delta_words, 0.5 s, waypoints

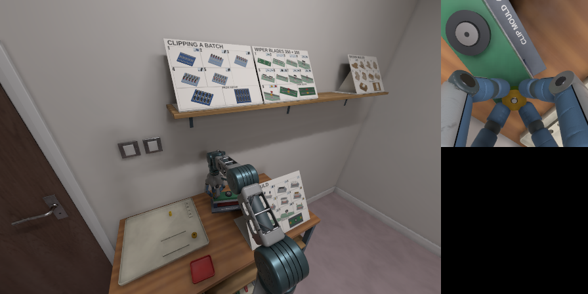R -35 674 695, 0 100 0, -93 0 -36, 22, tips 0 -21 156, 20 0 157, 0 21 157, -21 0 156. Base. Camera 1589, 0 45 89, 100 0 0

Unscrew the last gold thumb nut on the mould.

R left 1 up 2 away 1 ccw 39 close 1t500499500i501500500m500501500r499500500 B500500500
